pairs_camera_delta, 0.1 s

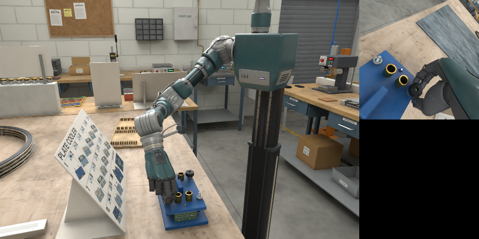R -41 228 761, 0 95 31, 38 29 -88, 19, tips 12 31 123, 24 66 125, 6 64 124, -9 40 62, -21 40 56. Base. Camera 545, 0 -95 -32

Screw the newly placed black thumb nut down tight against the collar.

position x=+0 y=-1 z=-1 rotation rx=-0.5 ry=+0.3 rz=+0.3 grip=-15 thumb thumb_x=+6 thumb_y=+22 thumb_z=-8 index index_x=-2 index_y=-12 index_z=-4 middle middle_x=-1 middle_y=-12 middle_z=-5 ring ring_x=-1 ring_y=+0 ring_z=-3 little little_x=+0 little_y=+0 little_z=-2 | base forward=+0 left=+0 turn_left=+0.0
